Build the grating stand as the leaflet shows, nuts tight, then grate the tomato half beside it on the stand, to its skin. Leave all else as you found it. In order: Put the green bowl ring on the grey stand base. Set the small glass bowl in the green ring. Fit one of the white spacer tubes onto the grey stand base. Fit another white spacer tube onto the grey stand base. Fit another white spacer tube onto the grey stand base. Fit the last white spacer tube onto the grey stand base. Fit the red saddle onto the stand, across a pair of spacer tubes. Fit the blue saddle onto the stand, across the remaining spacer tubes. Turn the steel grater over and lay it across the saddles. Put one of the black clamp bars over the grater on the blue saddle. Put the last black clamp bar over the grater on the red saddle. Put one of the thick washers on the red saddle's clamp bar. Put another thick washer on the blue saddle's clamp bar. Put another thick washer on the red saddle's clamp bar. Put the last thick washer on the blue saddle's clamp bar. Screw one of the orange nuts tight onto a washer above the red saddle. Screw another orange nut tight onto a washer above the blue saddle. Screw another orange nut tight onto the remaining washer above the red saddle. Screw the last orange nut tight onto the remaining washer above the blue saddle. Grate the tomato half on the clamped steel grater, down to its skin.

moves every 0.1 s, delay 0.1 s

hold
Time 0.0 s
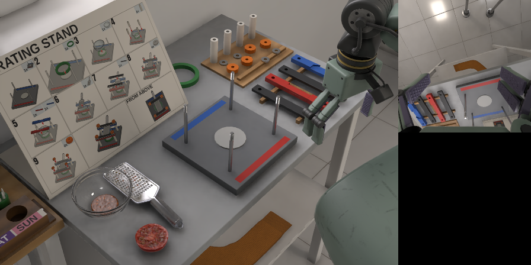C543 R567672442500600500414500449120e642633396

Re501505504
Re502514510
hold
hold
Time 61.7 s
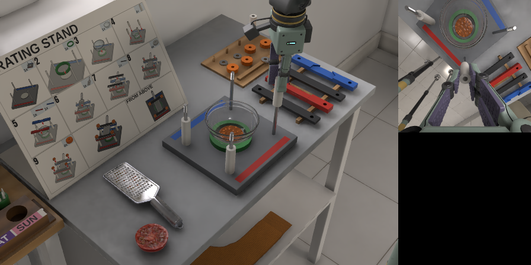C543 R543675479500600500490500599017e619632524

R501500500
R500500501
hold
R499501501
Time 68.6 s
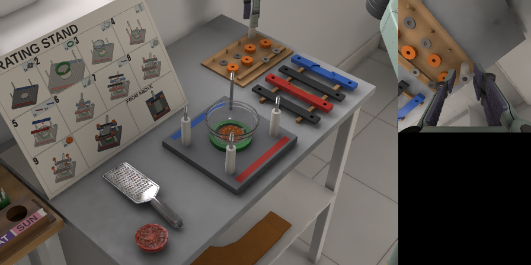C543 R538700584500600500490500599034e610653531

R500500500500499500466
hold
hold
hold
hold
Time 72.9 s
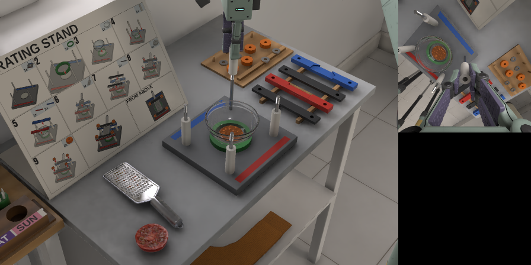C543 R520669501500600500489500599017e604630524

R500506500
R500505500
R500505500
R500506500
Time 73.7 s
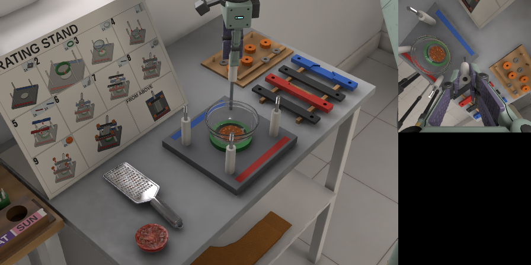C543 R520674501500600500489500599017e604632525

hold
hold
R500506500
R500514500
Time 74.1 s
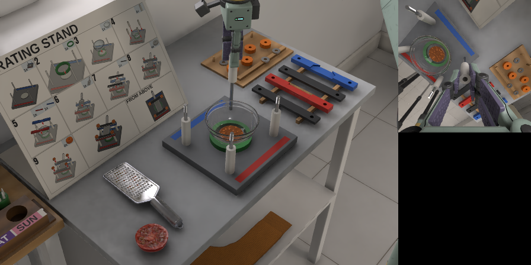C543 R520675501500600500489500599017e605632525

R500524500
R500530500
R500532500
R500531500
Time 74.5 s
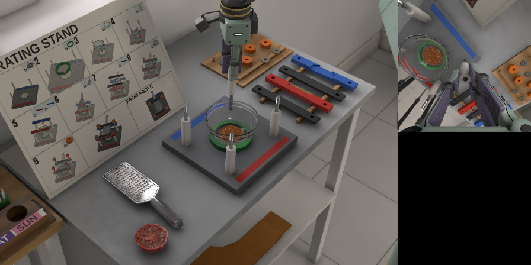C543 R520687501501600500489500599017e605637527

R500525500
R500519500
R500511500
R500507500
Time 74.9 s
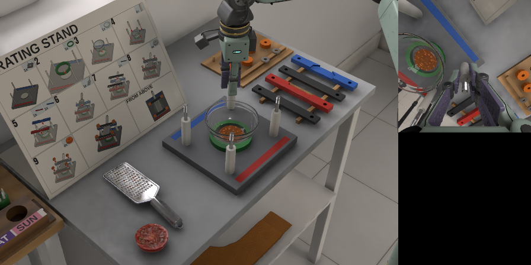C543 R519695501500600500489500599017e605641528

R500504500
hold
hold
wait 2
R500500500500500500517
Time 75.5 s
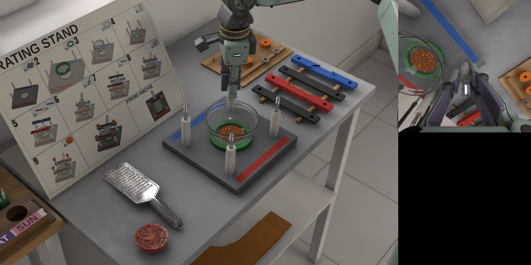C543 R519697501500600500489500599017e605642528

hold
hold
hold
hold
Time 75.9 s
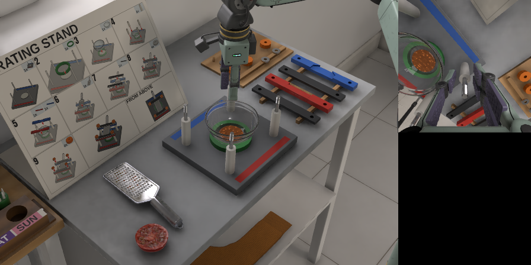C543 R519697501500600500489500599034e605642528

hold
R500496500
R500489500
R500477500
R500465500
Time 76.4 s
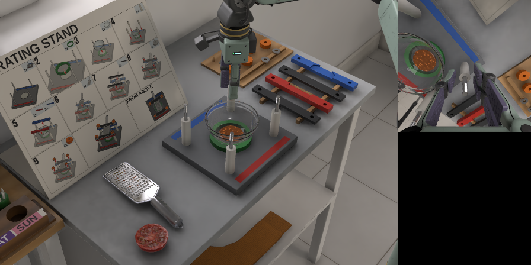C543 R519695501500600500489500599034e605641528

R506462503500504500500
R518468508500511500500
R532481515500519500503
R543493520500525500503
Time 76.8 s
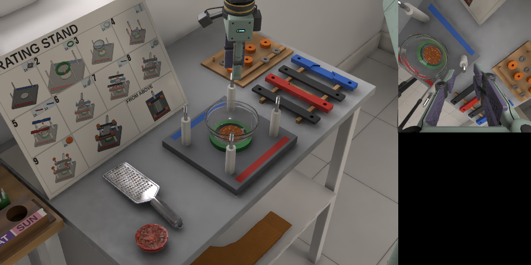C543 R524679503500600500499500600034e613633525

R547505522500528500500
R548514522500529500500e554506492
R546523521500528500500
R543531520500526499500
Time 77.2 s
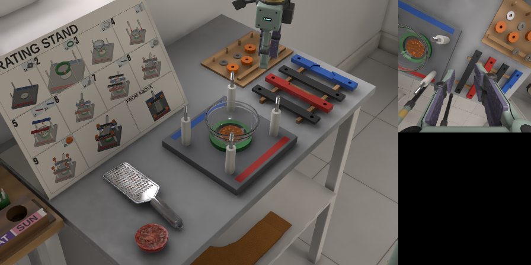C543 R544682512499600500539500592037e636635522

R538536517500523499500
R531538514500519500500
R522536510500513500500
R510529505500506500500
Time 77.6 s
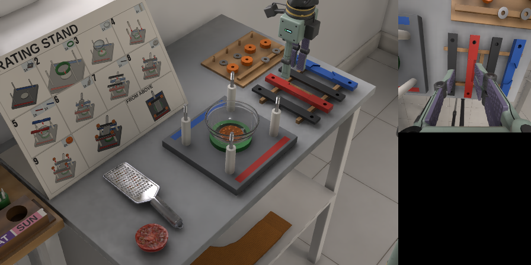C543 R559698519499600500566500575037e650641518

R502519501
R500509500
hold
hold
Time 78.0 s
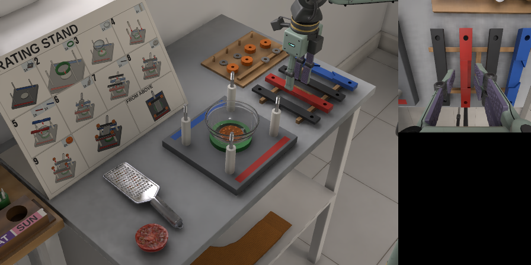C543 R560705520499600500568500574037e651643519

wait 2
R500505501
R500512501
R500516501
R500516501
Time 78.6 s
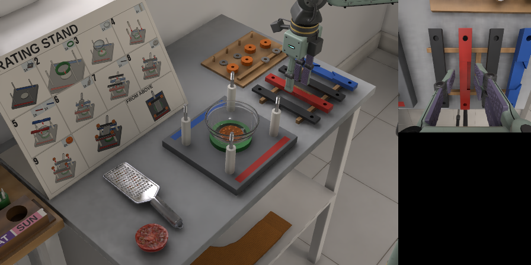C543 R560708520500600500568500574037e651644519

R500510500
hold
hold
R500500500500500500463
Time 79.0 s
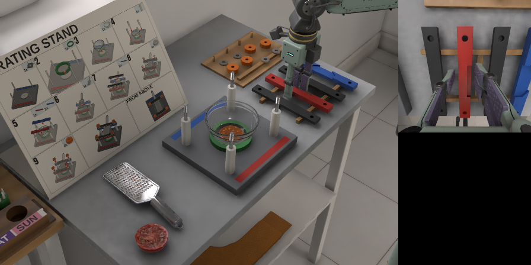C543 R560711520500600500568500574037e651645520

hold
hold
hold
hold
